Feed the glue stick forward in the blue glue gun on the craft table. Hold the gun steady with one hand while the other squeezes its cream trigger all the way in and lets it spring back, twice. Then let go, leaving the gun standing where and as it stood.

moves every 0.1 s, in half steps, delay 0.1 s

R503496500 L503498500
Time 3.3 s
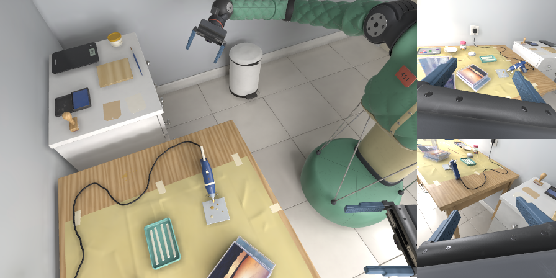C556 R483652454459534415412461527110e597678574 L567635280401514501503510599110e728652217

R504500487501502501500 L494504506497502500500
R508506469503506503494 L479514516493508499493
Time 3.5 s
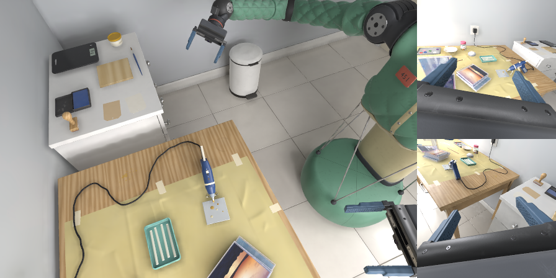C556 R483652453459534416412461527110e597677574 L566636281401514502503511599110e727653217

R513512445504510501500 L458526528487514499500
R515516422507514501490 L442536541483518497495
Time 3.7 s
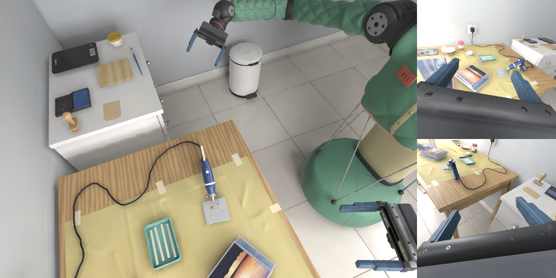C556 R484653447456536418413460529104e595674575 L562639284401515506508516598103e721660217

R517520412508516503500e453502473 L434544550479520496500
R518520411508516506495e448546451 L431544550479522496494
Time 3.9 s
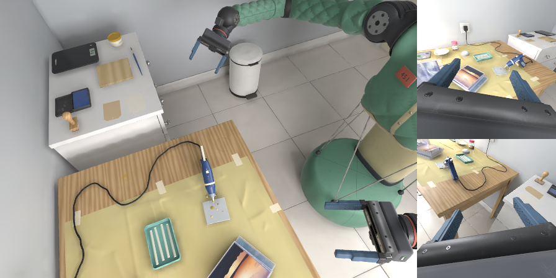C556 R486656437451538422415458533100e590673572 L554644289402517512516523596098e710667217

R521522408507516504500e442578428 L431544552479522496500
R520520407508516503496e436586414 L431544552477522497495
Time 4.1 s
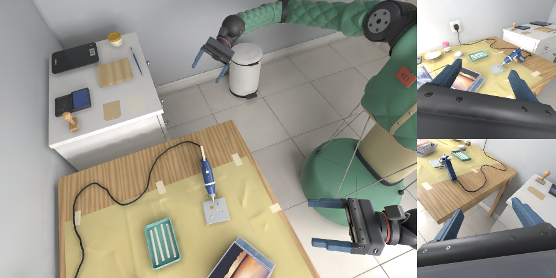C556 R487659427445539426418456537095e584680565 L546649295404520518524530592092e700672218

R518518411508516503500 L434544550479522496500
R518516417507514504500 L438542545480520497500
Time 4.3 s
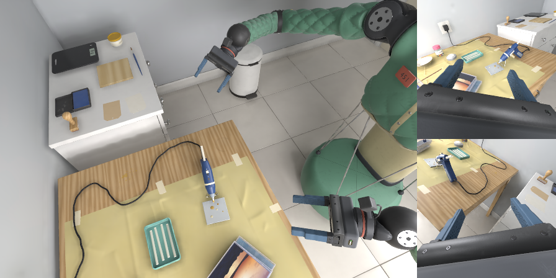C556 R489661417441541431421454540091e578689556 L538654300406523525532537587087e691675219

R517514426507514504496e456586400 L445536541483518497495e428500507
R515512436506512503500e467590394 L455530537484516496500e438466497
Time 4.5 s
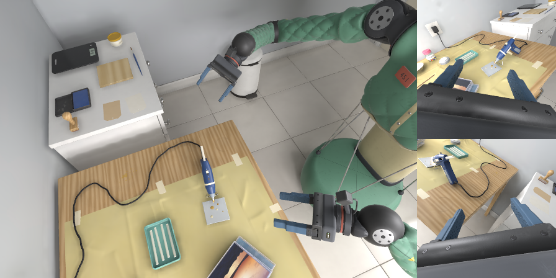C556 R490663409437542435424451543087e573698546 L531659305408526529538543582082e683675220

R513510445504510501500e477584398 L462526530486512497500e446438489
R513510450504508501500e483574404 L465522527487512499500e450426487
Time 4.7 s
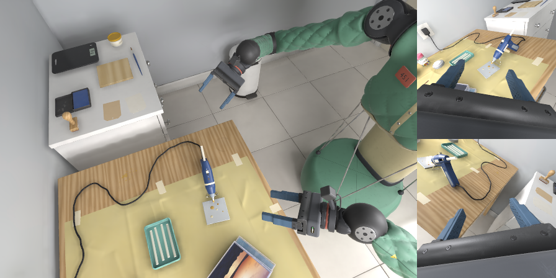C556 R492665403434543438426450545087e571707535 L527662309410528532542547577082e677669219

R511510452504508501495e486566407 L465524524489512497495e448426490
R511510449506510503500e487560405 L463524526489512497500e442424496
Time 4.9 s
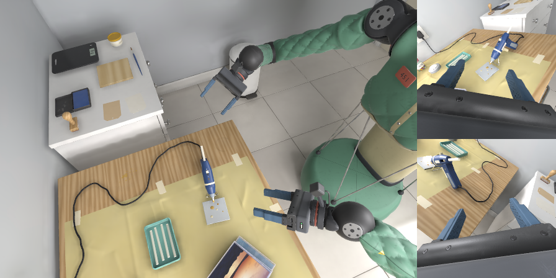C556 R493666398432543441427449546082e569714526 L523665311411530535546550573077e672661218

R511510449506510503500e489552407 L463524528487512496500e438422500
R511510449504510501496e491548410 L463524528487512496495e435422503
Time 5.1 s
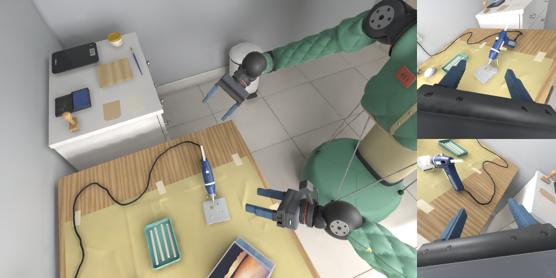C556 R494668392429544445430447548082e568719516 L518668314413533538550553569077e666653218

R513512442504510501500e493548402 L459526533486514497500e428418510
R514514438506512503500e496544400 L456528535486514497500e422414516
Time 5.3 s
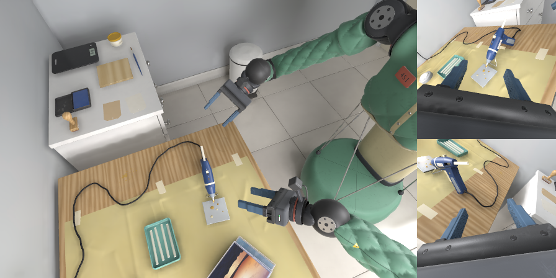C556 R495669385427545448432446550078e567724505 L513671318416536540554556563072e659644218

R514516432507514504496e500542393 L456528533486514497500e421414523
R517518421507514504500e503542378 L462524530487512496500e428424524
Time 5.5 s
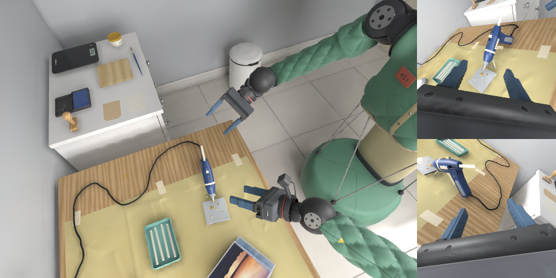C556 R496671378424545453435444552074e567729494 L508675321418539543558558557072e651635220

R518518417508516503496e507538374 L473516521490508496500e443444523
R521518414508516503500e511532376 L487506513493504499497e466468514
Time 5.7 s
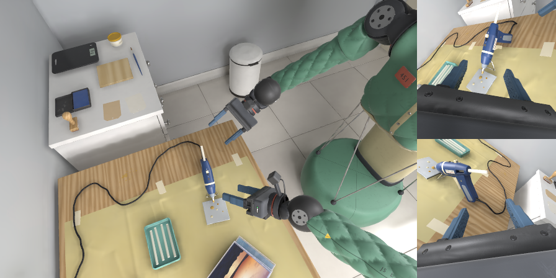C556 R498674368421545459439442553070e567733480 L505677323420541544560559553072e646629223

R518516422507514504500e518528388 L499500504497502500497
R514512441506512503500e528530401 L503498503500500500497
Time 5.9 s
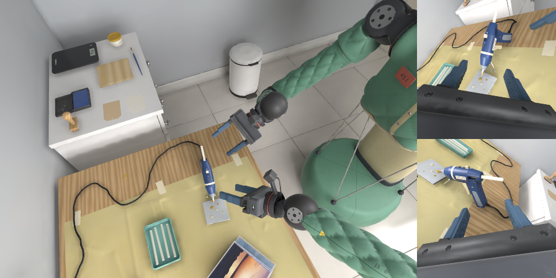C556 R500676359418545465443439555070e569736467 L504677324421542544561560552069e645627223

R508508463e531526424
R506504483501504501500e523516458
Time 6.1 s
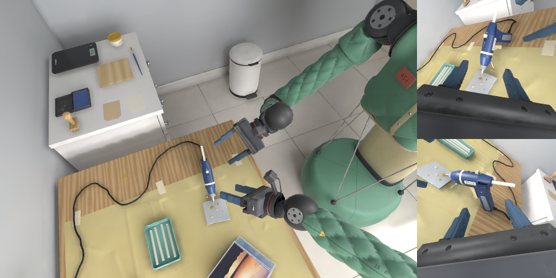C556 R501677354417546468444438556070e573739459 L504677324420542544560560552069e645628223

R501500499500502500497
hold
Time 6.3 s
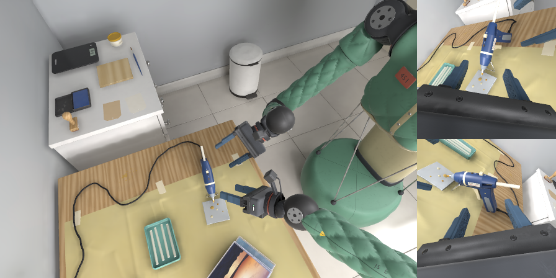C556 R501678354417546469445438556070e574740457 L504677324420542544560560552069e645627223

L501498504
hold
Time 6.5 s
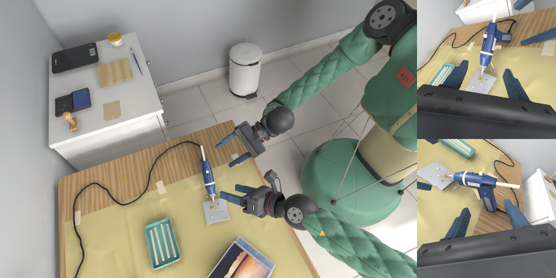C556 R501678354417546468445438556067e574740457 L504677324420542544560560552069e645628223

R501496501
L501496501
hold
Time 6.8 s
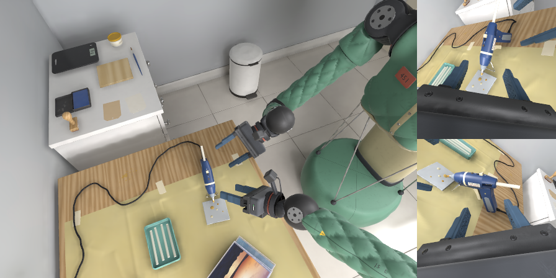C556 R501677354417546468445438556067e574740457 L504677324420542544560560552069e645628223

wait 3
R501496504 L501496504
hold
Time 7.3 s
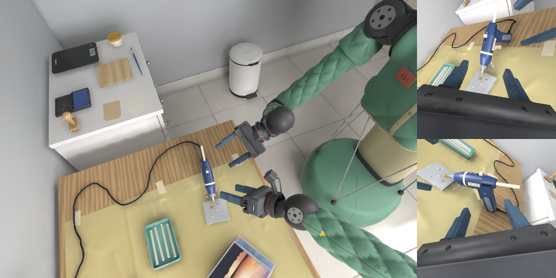C556 R501677354417546468445438556067e574740457 L504677324420542544560560552069e645627223

L501496504
L501496504
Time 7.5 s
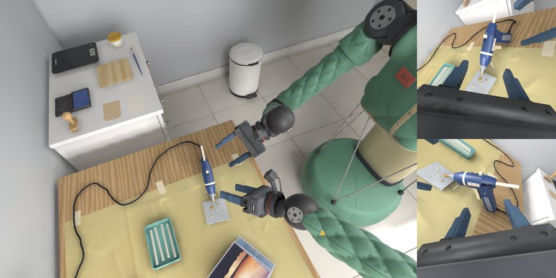C556 R501677354417546468445438556067e574740457 L505677324420542544560560552069e645627223

hold
hold
L490504507e480494509
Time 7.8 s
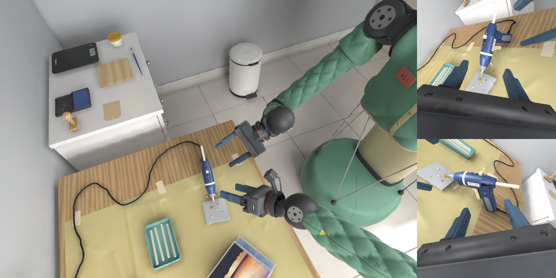C556 R501677354417546468445438556067e574740457 L505677324420542544560560552069e645627223

L473512516500502500497e458488520
L459520521e445484527
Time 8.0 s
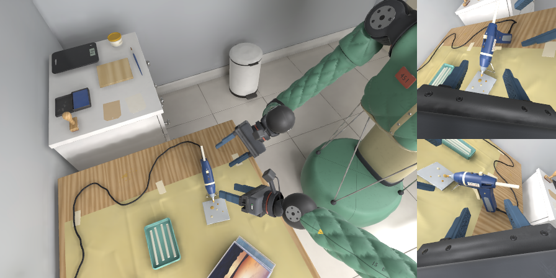C556 R501677354417546468445438556067e573740457 L502679325421542545561560552069e641626225

R500496503e501498501 L451522527e435484534
Re503496503 L455522526500500500497e438488534
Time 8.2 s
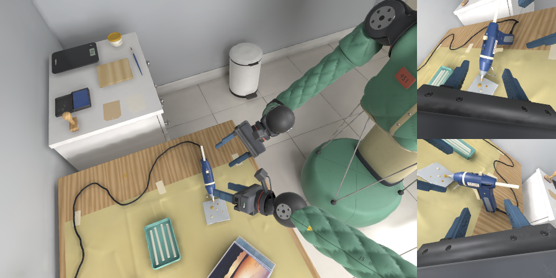C556 R501678354417546468445438556067e573740457 L496682328421542545561560552066e635624228

L462514524500500500494e448490530
L469518520e451498530
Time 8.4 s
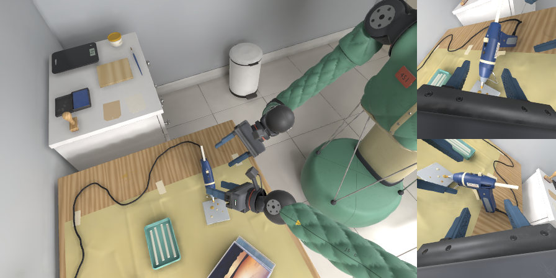C556 R501677354417546468445438556067e573740457 L492684330421542545561560552060e630623231

R501496501 L472512517e456498527
L482502513e470494518
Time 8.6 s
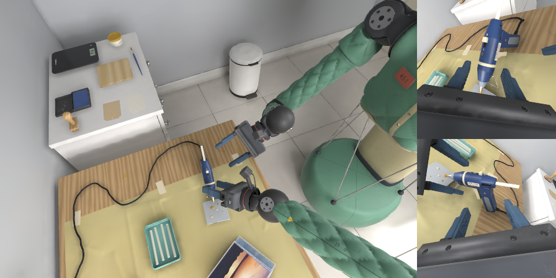C556 R501677354417546468445438556067e573739457 L488685332421542545561560552060e626622233

hold
hold
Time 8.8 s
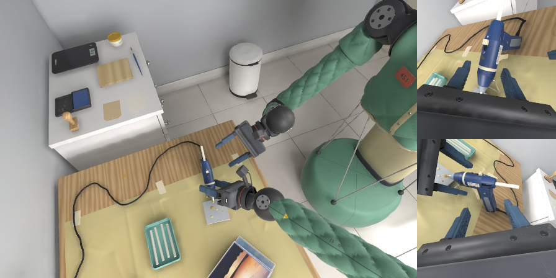C556 R501677354417546468445438556067e573739457 L487686332421542545561560552060e625622234

L501496501499500501460
L500498503499500501460
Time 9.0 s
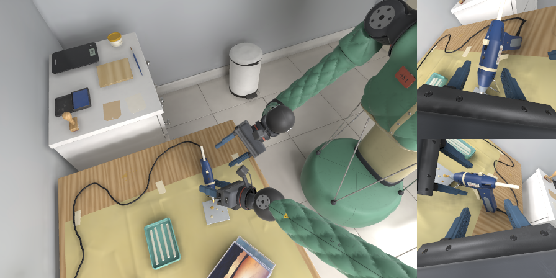C556 R501677354417546468445438556067e573739457 L487686332421542545561560552060e625622234

L501498504500500500460
L501498504500500500460
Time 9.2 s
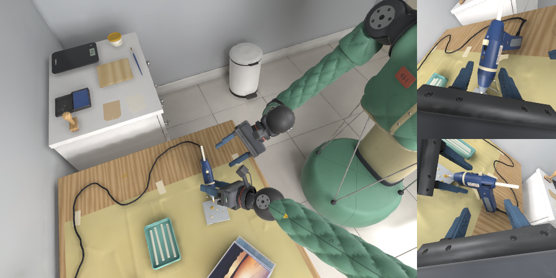C556 R501677354417546468445438556067e573739457 L487686333421542545561560552043e625622234

L501496501500500500490
L501496501500500500490
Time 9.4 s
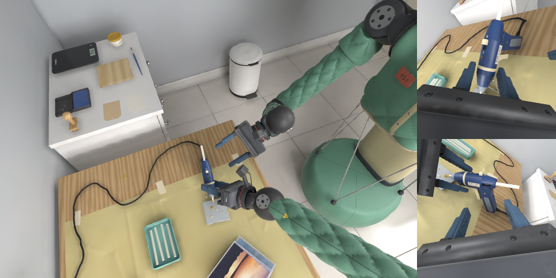C556 R501677354417546468445438556067e573739457 L487686333421541545561560552043e625622234

L501496501500500500490
hold
hold
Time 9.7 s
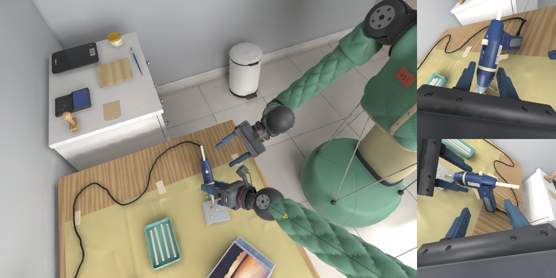C556 R501677354417546468445438556067e573739457 L487686333421542545561560552043e625622234

hold
hold
R484506496e517512483
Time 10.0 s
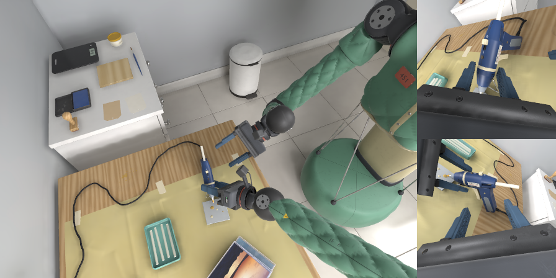C556 R501677354417546468445438556067e573739457 L487686333421542545561560552043e625622234

R467516490e535522459
R456524485e548528441
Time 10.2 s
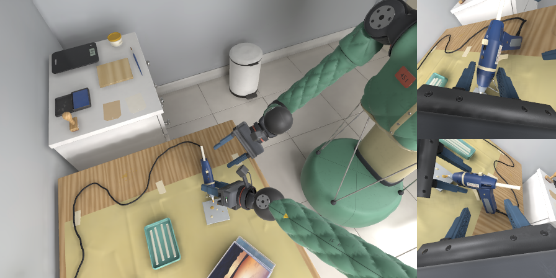C556 R497679353417546468445438556067e577742453 L487686333421542545561560552043e625622234

R449526483499502501500e552528431
R453524485e548522432
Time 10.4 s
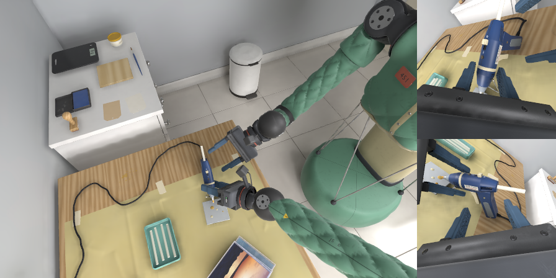C556 R491682351417546469445438556067e583745445 L487686332421542545561560552043e625622234

R462518487e539514441
R467516490e535510445
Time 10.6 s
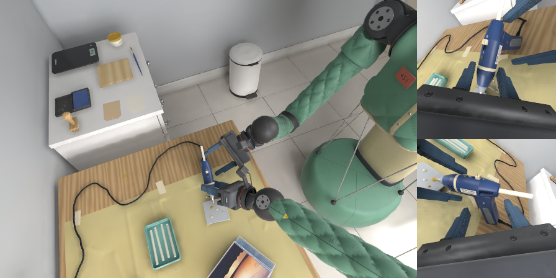C556 R487685349417546469445438557067e587746439 L487686332421542545561560552043e625622234

R473512493e531506449
R484506496e520502466
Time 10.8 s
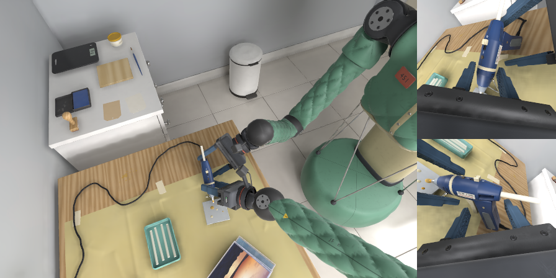C556 R484687348417546469445438557067e591747433 L487686333421542545561560552043e625622234

Re507500487
hold
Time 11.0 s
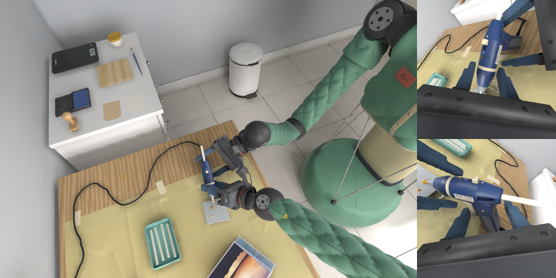C556 R483687347417545469445438557067e592747432 L487686332421542545561560552043e625622234

R500498503500500500466
hold
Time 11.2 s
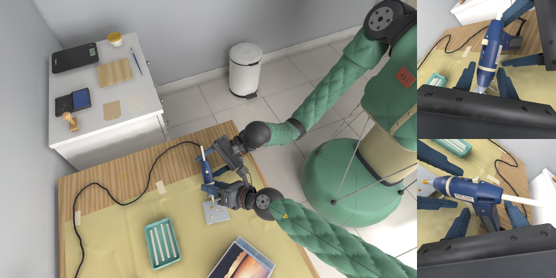C556 R483687348417545469445438557067e592748432 L487686333421542545561560552043e625622234

hold
R500496503
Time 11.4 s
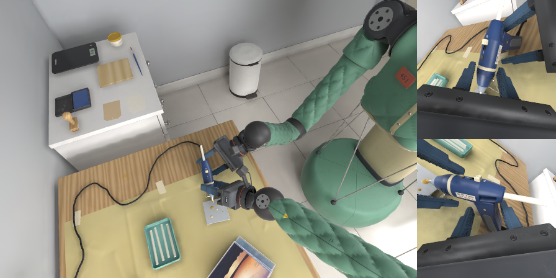C556 R483687348417546469445438556046e592748432 L487686332421542545561560552043e625622234

hold
hold
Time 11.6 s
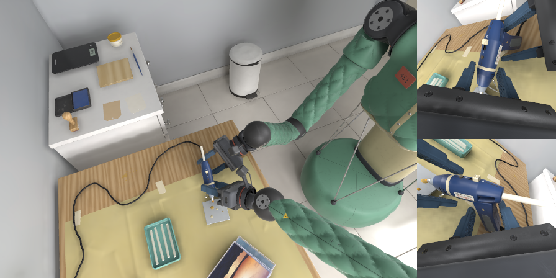C556 R483687348417546469445438556046e592748432 L487686332421542545561560552042e625622234

R501496501500500500522
hold
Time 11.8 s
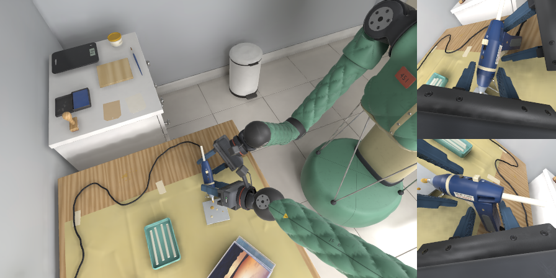C556 R483687348417546469445438556052e591747432 L487686332421542545561560552042e625622234

hold
hold
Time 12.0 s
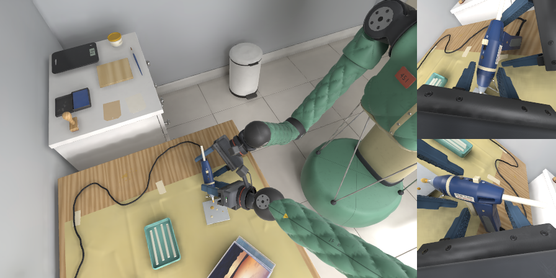C556 R483687348417546469445438556068e591747432 L487686333421542545561560552042e625622234

hold
hold
R501496501499500501465
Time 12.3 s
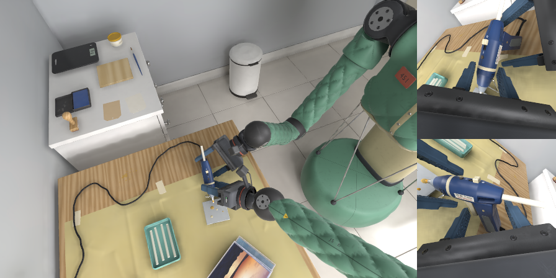C556 R483687348417546469445438556068e591747432 L487686333421542545561560552042e625622234

hold
hold
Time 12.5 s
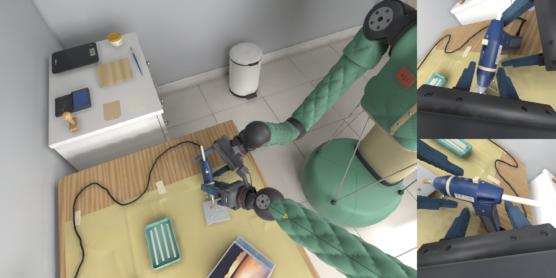C556 R483687348416545469445438556065e592748432 L487686333421542545561560552042e625622234

hold
hold
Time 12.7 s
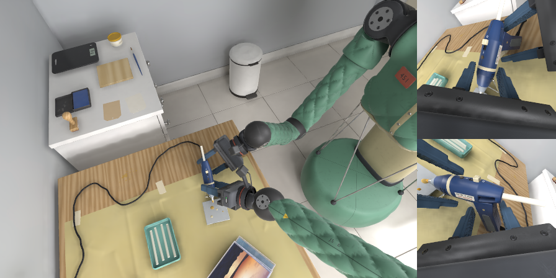C556 R483687348416545469445438556046e592748432 L487686332421542545561560552042e625622234

R500496503499502499500
hold
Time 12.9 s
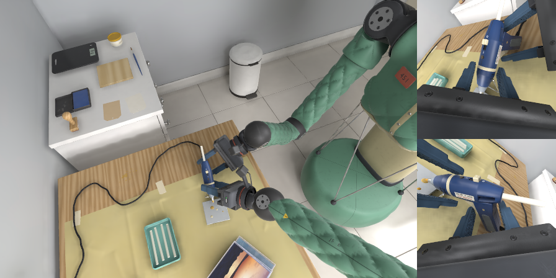C556 R483687348417545469445438556046e592748432 L487686332421542545561560552042e625621234

hold
R500496500499502501522
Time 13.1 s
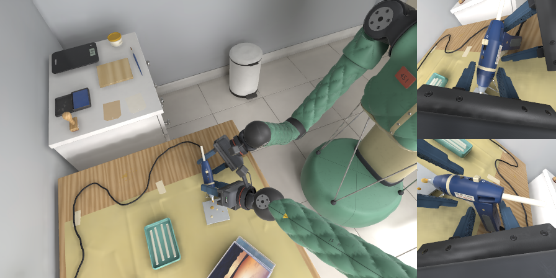C556 R483687348417546469445438556046e591747432 L487686332421542545561560552042e625621234

hold
hold
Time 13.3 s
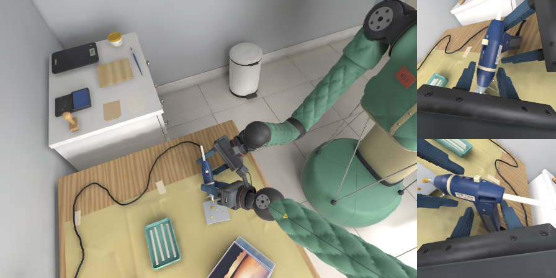C556 R483687347416545469446437556068e592748432 L487686333421542545561560552042e625622234

R500498503499500499500
hold
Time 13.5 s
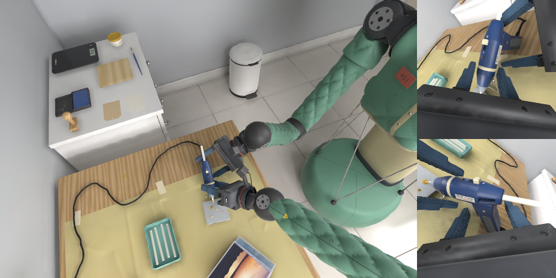C556 R483687347416545469446438556068e592747432 L487686333421542545561560552042e625622234

hold
hold
